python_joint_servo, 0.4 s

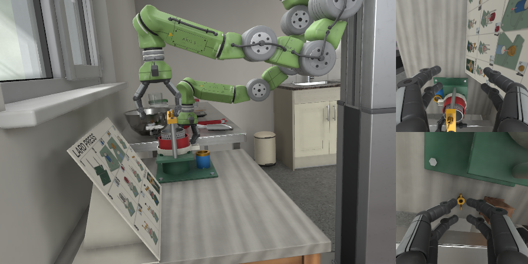R joints 0 10 32 60 140 120 118, 578 -197 65, 8 1 -100, 93 35 8, 16, tips 18 -16 146, 18 16 146, -18 16 146, -18 -16 146. L joints 7 23 73 16 122 145 -56, 606 259 278, 0 0 -100, 99 14 0, 80, tips 18 48 146, 18 -48 146, -18 -48 147, -18 48 147. Torso joints 750. Base. Camera 445 1137 399, 6 -98 -21, -100 -4 -7
right.servo_j([0.006, 0.178, 0.550, 1.052, 2.442, 2.094, 2.065])
right.gripper.move(0.016)
right.move_thumb(0.018, -0.016, 0.146)
right.move_index(0.018, 0.016, 0.146)
right.move_middle(-0.018, 0.016, 0.146)
right.move_ring(-0.018, -0.016, 0.146)
left.servo_j([0.117, 0.396, 1.274, 0.277, 2.136, 2.530, -0.979])
left.gripper.move(0.080)
left.move_thumb(0.018, 0.048, 0.146)
left.move_index(0.018, -0.048, 0.146)
left.move_middle(-0.018, -0.048, 0.147)
left.move_ring(-0.018, 0.048, 0.147)
torso.move(0.750)
base.move(0.000, 0.000, 0.000)

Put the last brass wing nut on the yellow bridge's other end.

right.servo_j([0.006, 0.180, 0.538, 1.051, 2.454, 2.073, 2.077])
right.move_index(0.018, 0.016, 0.147)
right.move_ring(-0.018, -0.015, 0.147)
left.gripper.move(0.081)
